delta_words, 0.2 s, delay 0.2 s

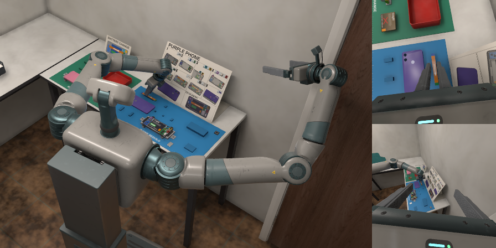R 411 944 1272, -49 44 75, 86 13 49, 128. L -135 1497 1729, -35 90 26, 59 0 80, 19. Base. Camera 1537, 4 71 70, 100 -5 0

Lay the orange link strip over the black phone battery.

R left 1 L down 5 away 1 tipaway 0 B500500500
